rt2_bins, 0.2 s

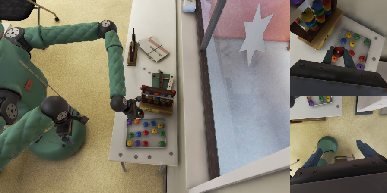R 470 -402 385, 0 0 -100, 0 -100 0, 110. L 787 -235 121, 58 4 -82, 8 -100 1, 32. Base. Camera 731 -736 1221, 7 49 -87, 99 -10 3

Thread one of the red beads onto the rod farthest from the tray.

0 128 127 128 128 128 128 0 111 168 144 128 128 128 252 128 128 128
